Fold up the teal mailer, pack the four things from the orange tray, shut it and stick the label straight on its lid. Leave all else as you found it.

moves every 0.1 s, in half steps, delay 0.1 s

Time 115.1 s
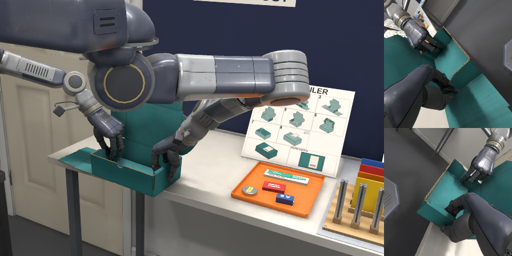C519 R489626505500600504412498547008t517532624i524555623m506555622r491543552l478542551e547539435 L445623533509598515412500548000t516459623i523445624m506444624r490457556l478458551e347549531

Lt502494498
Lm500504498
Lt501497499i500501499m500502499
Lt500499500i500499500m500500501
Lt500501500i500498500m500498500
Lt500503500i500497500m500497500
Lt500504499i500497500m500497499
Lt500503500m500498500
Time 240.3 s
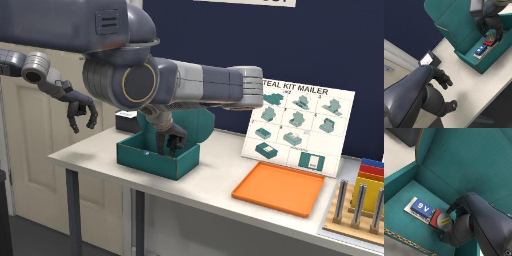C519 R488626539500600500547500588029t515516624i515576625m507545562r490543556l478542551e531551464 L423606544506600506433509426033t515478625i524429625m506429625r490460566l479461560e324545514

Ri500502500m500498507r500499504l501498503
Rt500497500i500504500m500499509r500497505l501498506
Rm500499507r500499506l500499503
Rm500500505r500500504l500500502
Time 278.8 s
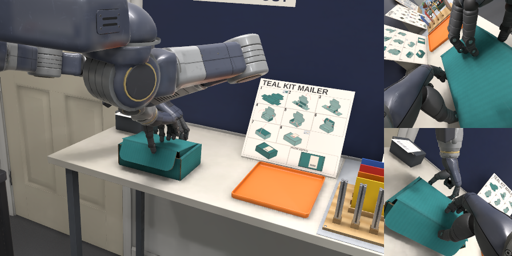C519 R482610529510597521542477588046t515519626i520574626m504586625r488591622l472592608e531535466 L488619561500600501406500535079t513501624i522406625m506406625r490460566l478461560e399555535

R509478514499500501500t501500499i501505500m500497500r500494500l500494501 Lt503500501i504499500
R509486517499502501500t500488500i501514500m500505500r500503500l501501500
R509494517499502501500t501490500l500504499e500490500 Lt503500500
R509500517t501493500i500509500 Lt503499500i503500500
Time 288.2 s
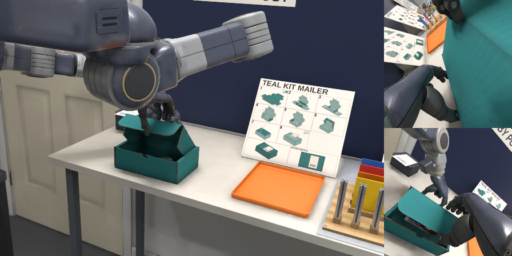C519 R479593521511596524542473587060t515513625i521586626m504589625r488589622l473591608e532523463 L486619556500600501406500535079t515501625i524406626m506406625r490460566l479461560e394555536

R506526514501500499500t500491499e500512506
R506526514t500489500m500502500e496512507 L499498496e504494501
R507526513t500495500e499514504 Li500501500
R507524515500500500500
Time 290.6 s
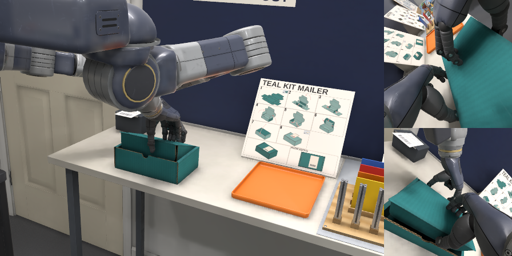C519 R482610529504600508543491590070t515503624i521588626m504590624r488585622l473586609e532531465 L486620556500600500406500535079t515501625i524405625m506406625r490460566l479461560e394554536

R496508487t500499500i500502500m500501500r500504500l500503500 Li501500500
R496504490494500503500t500501500r500503500
R494502489t500499500i500502500m500501500r500503500l500502499
R496502490t500496500i500505500m500504500r500506500l500505498 Lt500500501
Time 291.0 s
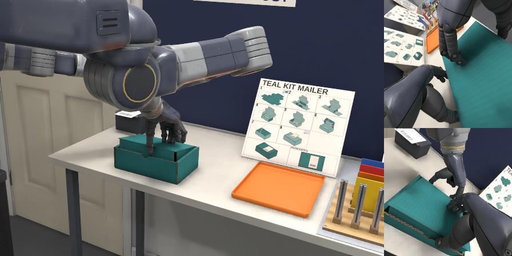C519 R482611528502600505543495590074t515502624i521590626m504592624r488588622l473589609e532531464 L486620556500600500406500535079t516501624i524405625m506406625r490460566l479461560e394554536

R496502490497500500500t500492500i500508500m500508501r500511500l500511495 Lt499500501
R497502492i500509500m500508501l499511496 Li499500500
Ri500510499m500507501l499507497
R500500497499500501500i500503499l499504498
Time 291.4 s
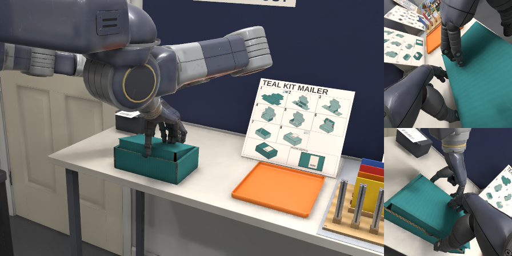C519 R481611526502600504543496590091t515495624i521601626m504601625r488599622l473597606e532531464 L486620556500600500406500535080t515501625i524405625m506406625r490460566l479461560e393554536

Ri500497500
Ri500498500
R499502499i500500499m500498500
R497508497492500503500i501501498m500497500e496496504
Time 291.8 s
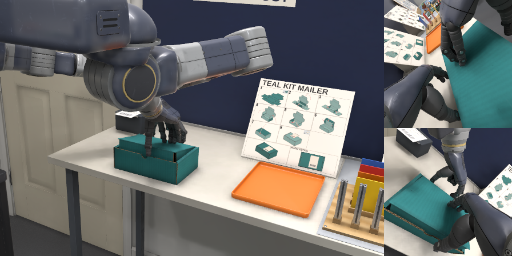C519 R481611526501600503543496590091t515494624i521598626m504603625r488599622l472599605e532531464 L486620556500600500406500535079t515501625i524405625m506406625r490460566l479461560e394554536

R497514497486500506500i501502498m500497500
R499514499486500506500i501502497m500497500
R500512497487500507500i500501499m500496500
R499508496492500506500i500500501
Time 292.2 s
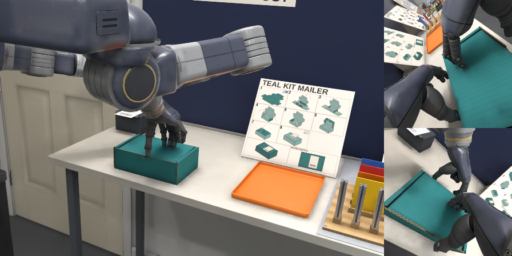C519 R481613526497600495543506590092t515494624i522600624m504602624r488599622l472599605e532530464 L486619556500600500406500535079t515501625i524405625m506406625r490460566l479461560e394554536

Rm501495501
Rm501494502
hold
Rm501494502
hold
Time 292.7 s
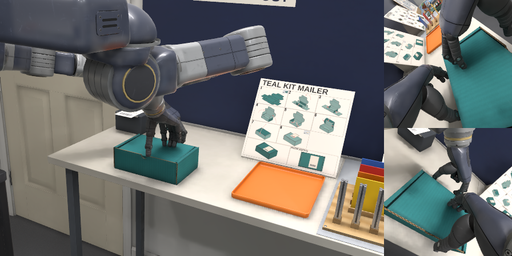C519 R481613526497600495543506590091t515494624i521600625m504601624r488599622l472599605e532530464 L486620556500600500406500535079t515501625i524405625m506406625r490460566l479461560e394554536

R496504493m500493502 L499498501m500501500
R496482493 L499494507t500495500i500503500m500503500l500500499
R499460496t500502500i500499500m500496501r500498500l500501500e501470493 L499490513500498500500t500497500i500504500l501500500
R506456500500496500500t500507501i499497501l500499501 L497484520500496500500t500497499l501500500
R508466500501490499500t500514502i499493501m500500499r500496500l500496502 L492480523500494497500t500491500i500505500m500506500r500499499l500500499
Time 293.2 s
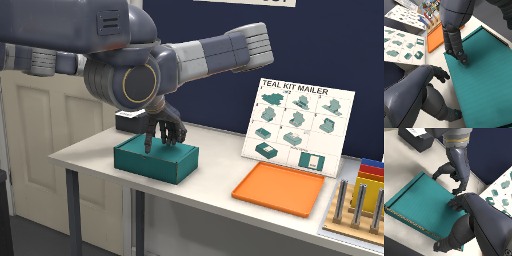C519 R482608526496600493543508590087t515496624i521599626m504596626r488598622l472600605e533525463 L486618559500600500406500534073t516497625i523409625m506409625r490460566l479461559e395553536

R511480500503488500500t500502501i500499500m500500499l500497502 L482478521500490494500t499498500m500503500r500499500l499500500
R514488500504488499500t500510501i500496501m500497500r500496500l500496502 L469478523500484492500t500491500i500505500m500505500r500500499
R514490503504488499500t500498499i500500499m500496500r500497500l500497501 L458474523498476487500t501480498i500511500m500510499r500500498l500500498
R513492501504488499500t500498498i500493499m500495500r500495500 L449472520498472484500t500497500i500504500m500504500r500500501l501500500e418498504
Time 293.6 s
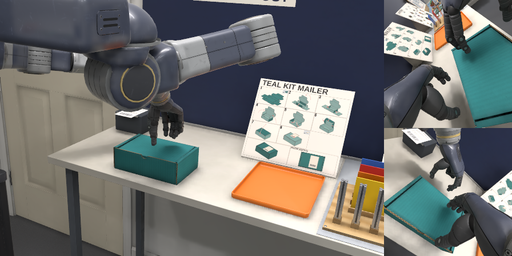C519 R485604526498600495534505594074t515506626i521594627m504595625r488594622l472595607e536523458 L482614564505600500403505524060t515489625i523414625m506414625r490460565l478461559e384553538

R513492501504488499500t500497499m500495500r500496500l500498501 L446470518500472483500t500497500i500505500m500505500r500500501l501500500e412494498
R514492500504488499500t500502499i500497499m500495500r500495500l500495502 L445470516500470483500t499506501i500501500m500500501r500500502l500500502
R516490501504486499500t500504500i500497500m500495500r500496500 L446472518498470484500t500502500i500501500l500500501
R516490501504484499500t500504500i500495500m500495500r500495500l500494501 L452478518498472484500t499500500
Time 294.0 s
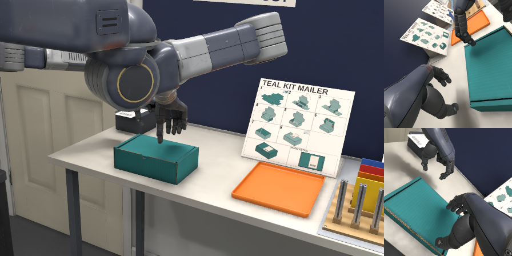C519 R488602527499600498525502597069t515505624i521588625m504589625r488588622l472590609e538522453 L470607569518598502402518501049t515485625i523420625m506420625r490460566l479461559e364553537

R520494500503482500500t500505500i500496500m500499500 L456484516503472483500t500494499i500503499m500503499r500500499l500500499
R523496497503478500500t501514500i500493500m500497500r500497500l500498499e512490470 L459490516505470486500t500498500i500503500m500504500r499500500l501500500e443496481
R524498495503472500500t500503500i500498500m500497500r500498500e511486469 L463496515508470486500t500494499i500503500m500504499r500500499e452486484
R525498494500468500500t500506500i500495500m500496500r500497500l500498500 L468500513510470487500t501488498i500506500m500506499r500500497l500500498
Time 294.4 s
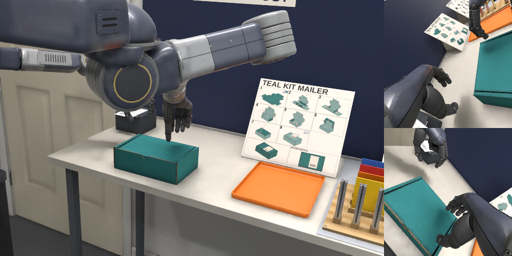C519 R492601527500600500512500599058t515511624i521583625m504586625r488584622l472585609e540521448 L462604574527596508406528482044t515482624i523423625m506422625r490460566l479461559e354553533

R527500493500466500500t500497500i501500500r500498500 L468502513510470487500t500497500i500501500m500501500r500500501l499500500
R528498494500466500500t500499500m499500500r500498500l500498500 L468502513510472487500t500493499i500504499m500504499r500500499l500500499e472482489
R525500494500468500500t500499500i500501500m500498500 L473502507508476489500t499505501i500501500m500501501r500500502l500500501
R521500496500472500500i500499500r500499500 L479502504507480490500i500500501
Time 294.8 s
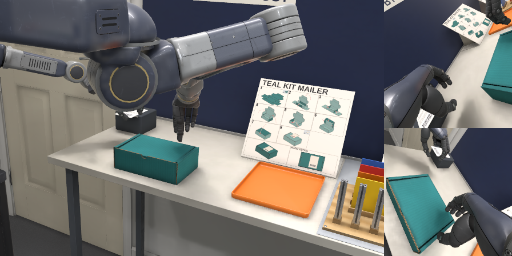C519 R498601526500600500486500599053t515513625i521581625m504582625r488582622l472583609e543518441 L455604578533592521415539464034t515475624i523426625m506426624r490460565l478461559e345547530

R518498496500472500500m501500500r500498500l500498500 L479502507508480489500t500503501m500499501
R523498494500468500500t500507500i500496500m500499500 L475502512510474487500t501496500i500502500m500501500r500500499
R527500493500466500500t500501500i499500500r500497500l500498500 L469502515510470487500t501500500i500502500m500501500r499500500
R530500493501464499500t500509499i499495500m500496500 L469502515510470487500t500494499i500505499m500504499r500500499
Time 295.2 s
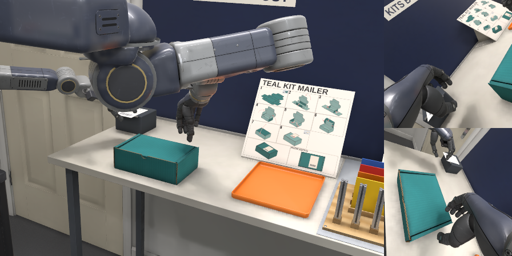C519 R503601526500600500461500592048t515517625i521578625m504581625r488580622l472581609e546528434 L449605581537586534429550451033t515476624i523428626m506427625r490460566l478461559e340576515

R530500493501462499500t500501500i500498500m500496500r500498500l500498500 L469502515511470489500t500499500i500503500m500504500r500500501
R528500494500462500500t500505500i500497500m500499500e504546499 L469504515513470487500t500494499i500503499m500502499r501500500l501500500
R527500495500462500500t500498500m500499500l500498500e500534506 L469504515511470486500t500502500i501500500m500500501e529550453
R527498495501464499500i500499500m500498500r500498500l500498500 L472502514510472487500t500498500i500502500m500501500e557566427
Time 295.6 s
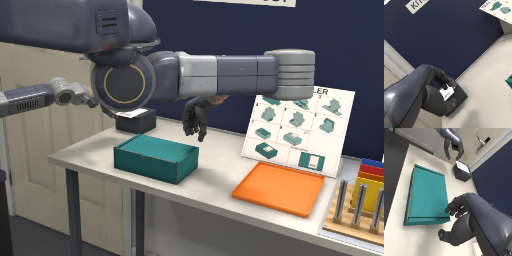C519 R510601524499600500437500578041t515520624i521576625m504578625r488578622l472579609e547538432 L442605585536579549448561440026t515472624i523432625m506431625r490460566l479461559e346595499

R525498494501466499500t500499500m499500500r500497500 L473500513511474489500t500491498i499505499m500505499r499500498l500500498e582578413
R523500494500470500500t500506500i500498500m500499500 L476506507508476491500t500499501i500502500m500503500r499500500l500500501e567550434
R516500496500478500500t500501500i500499500 L480502506507482493500t500493499i500504500m500505499r500500499l500500499
R506500497t500499500m500498500 Lt500505501i501498501m500499501r500500501l500500501
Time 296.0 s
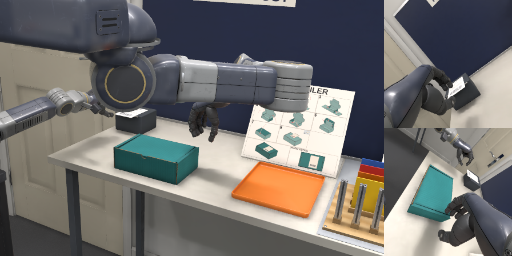C519 R515601524499600500422499562040t515520624i521575625m504577625r488575622l472578609e547542434 L437606588532573560463568436018t515468623i523435624m506434624r490460565l479461558e358605486

R500498500 L497500500501498499500i500499501m500499501r500500501
L499498499
hold
hold
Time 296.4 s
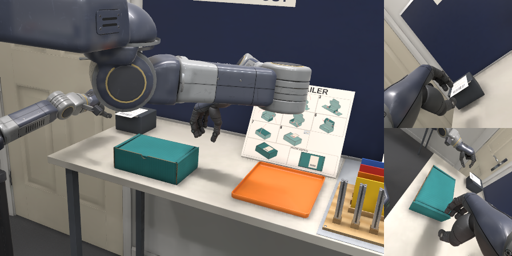C519 R516601524499600500419499558040t515520624i521574625m504575625r488575622l472578609e547542435 L436606589532572562467570436023t515472624i524434626m506434626r490460566l479461559e361607483

L506516514507500496500
L512532531513500493500
L516532532514500494500
L514526528511500494500
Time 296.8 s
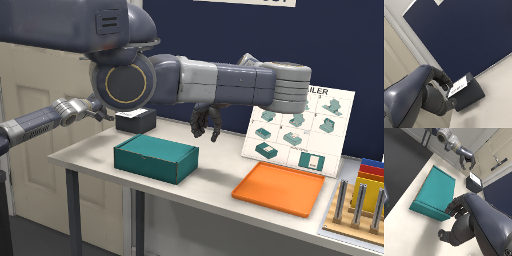C519 R516601524500600500419499559040t515519624i521574625m504575625r488575622l472578609e547542435 L438611595534566567470575441024t515473624i524434626m506433626r490460566l479461559e367609483

L513522527510500496500
L513516530
L516508532
L512500531501498499500
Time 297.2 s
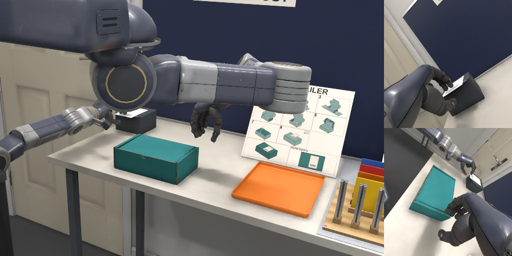C519 R516601524500600500419499559040t515519624i521574625m504575625r488575622l472578609e547542435 L441615601535562570472578445024t515473624i524434626m506433626r490460566l479461559e375609484

L507498524
L504498513
hold
hold
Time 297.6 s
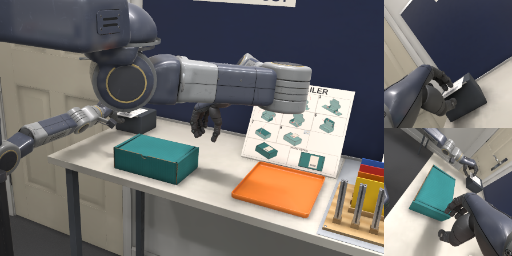C519 R516601524500600500419499559040t515519624i521574625m504575625r488575622l472578609e547542435 L444615606535562570472579445024t515473624i524434626m506433626r490460566l479461559e380608488

Li500503500m500501500
Lt500499500i500503499m500502499
Lt500493499i500505499m500504499r500500499l500500499
Lt500499500i500502499m500501499r500499500l501500500
Lt500494499i499504499m500503499r500500499l501500499
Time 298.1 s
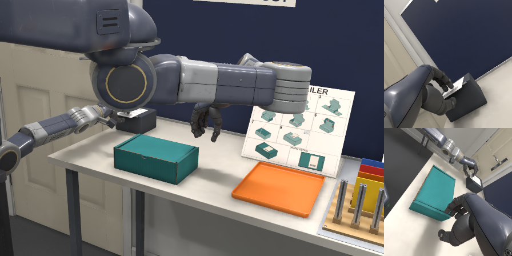C519 R516601524500600500419499559040t515519624i521574625m504575625r488575622l472578609e547542435 L444615606535562570472579445017t515469624i524438625m506436625r490460566l478461559e380608488

Lt500499501i500501501m500502501r500500501l500500501
Lt500499500i500500501m500501500r500501500
Lt500493498i500503499m500504499r500500498l500500498
Lt500499500i500502500m500501500r500499500l501500500
Lt500495499i500503499m500503499r500499499l501500499
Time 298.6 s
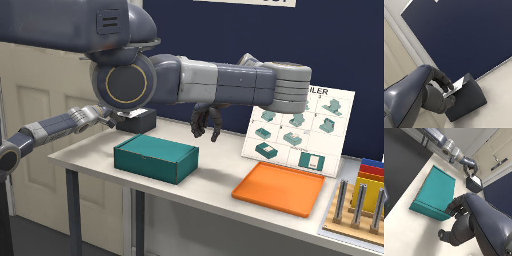C519 R516601524500600500419499559040t515519624i521574625m504575625r488575622l472578609e547542435 L444615606535562570472579445009t515464623i523441625m506440624r490460565l479461558e380608488

Lt500504501i500499500m500499501r500500501l500500501
Lt500496499i500502499m500502499r500500499l500500499
Lt500501501i500500501m500501501r500500501l500500501
Lt500498500i500501500m500501500
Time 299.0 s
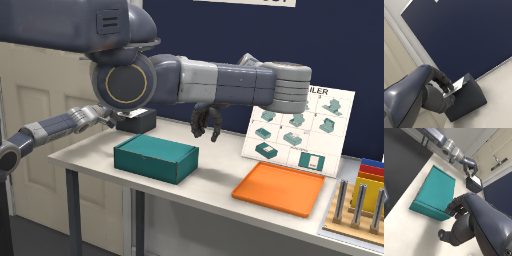C519 R516601524500600500419499559040t515519624i521574625m504575625r488575622l472578609e547542435 L444615606535562570472579445007t515464623i523442624m506441624r490460565l479461558e380608488

Lt501492498i499504499m500504499r500500498l500500498
Lt500499500i500501500m500501500r499500500l501500500
Lt500495498i500503499m500503499r500500499l500500499
Lt501490497i499506498m500505498r500500497l500500498
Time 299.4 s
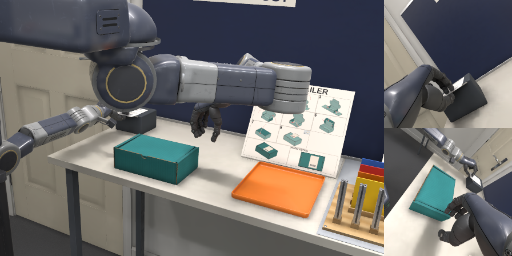C519 R516601524500600500419499559040t515519624i521574625m504575625r488575622l472578609e547542435 L444615605535562570472579445004t515462623i523443625m506443624r490460565l479461558e380608488

Lt501491497i499505498m500504498r500500497l501500497
Lt501491497i499505498m500505498r500500497
Lt501491497i499506498m499506497r500500497l501499498
Li499507498m499507497l500500498
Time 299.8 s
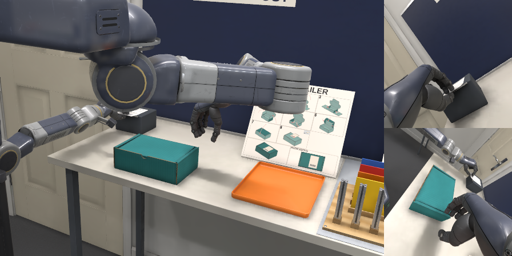C519 R516601524500600500419499559040t515519624i521574625m504575625r488575622l472578609e547542435 L443614606535561571473579445001t516459622i523444625m506443624r490460561l479461556e380608488

Lt501491497r500500497l500500498
Li499508497m500507497r500499497l500500498
Lt501490496l500499498
hold
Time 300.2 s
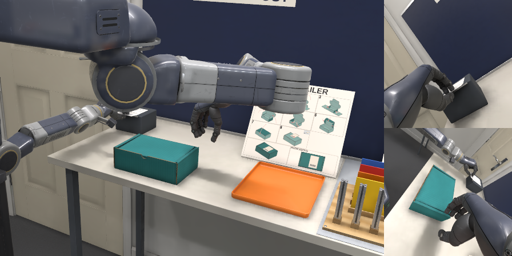C519 R516601524500600500419499559040t515519624i521574625m504575625r488575622l472578609e547542435 L444614606535561571473579445000t516459622i523444625m506443624r490459558l479460553e380608488

Lr499499499l500499499
Ll500499499
Lr500499499
Lr500499499l500499499
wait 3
